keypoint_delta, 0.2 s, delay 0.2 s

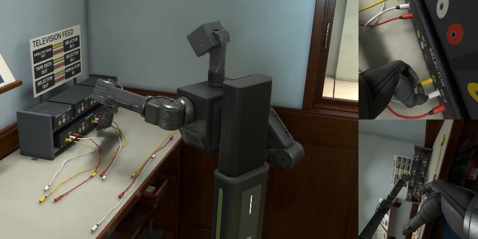R 115 829 1965, -66 -50 -56, -71 18 68, 81, tips 13 -11 103, 18 89 104, 4 90 105, -10 90 102, -23 87 86. L -358 847 2128, -32 59 74, 21 -72 66, 10, tips 15 -24 90, 14 -55 91, 5 -37 62, -8 -34 55, -18 -33 49. Base. Camera 892, 1 36 93, 100 -3 0

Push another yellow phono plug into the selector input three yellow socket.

R500500500t500500500i500500500m499500500r500500500l500501500 L501501500500502498502496504t500495500i501504500m500500499r500500501l501500501 B500500500
